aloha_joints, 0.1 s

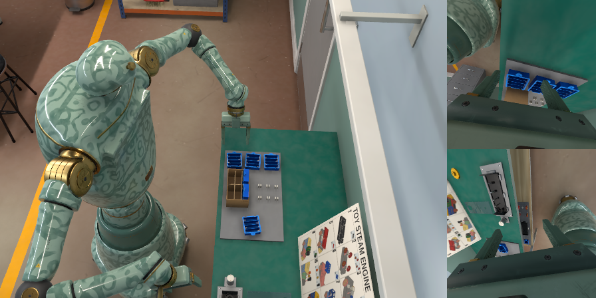R joints 20 75 -25 123 96 -82 -51, 405 -341 961, 27 21 -94, -88 -34 -33, 85. L joints 38 75 -62 110 103 -57 -33, 381 313 864, 13 -43 -89, 96 29 0, 85. Torso joints 369. Base. Camera 641 -751 2234, -17 59 -79, 96 29 1
[0.657, 1.302, -1.074, 1.918, 1.794, -0.997, -0.576, 0.77, 0.351, 1.314, -0.437, 2.143, 1.680, -1.431, -0.883, 0.77, 0.369, 0.000, 0.000, 0.000]

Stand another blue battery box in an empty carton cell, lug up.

[0.651, 1.293, -1.078, 1.914, 1.782, -0.991, -0.577, 0.41, 0.352, 1.314, -0.437, 2.143, 1.680, -1.431, -0.883, 0.77, 0.369, 0.000, 0.000, 0.000]
